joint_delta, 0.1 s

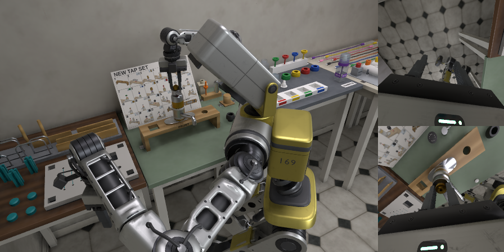R joints 131 48 -104 97 -61 104 -59, 408 -232 1044, 0 0 -100, -95 -31 0, 25. L joints 124 77 -99 108 105 -110 -131, 360 380 980, 0 0 -100, 29 -96 0, 65. Torso joints 285. Base. Camera -19 720 1535, 31 -77 -56, -94 -32 -8

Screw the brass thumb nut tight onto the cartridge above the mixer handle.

R532493454500517479768496 L499500500500499501500500 B500500500
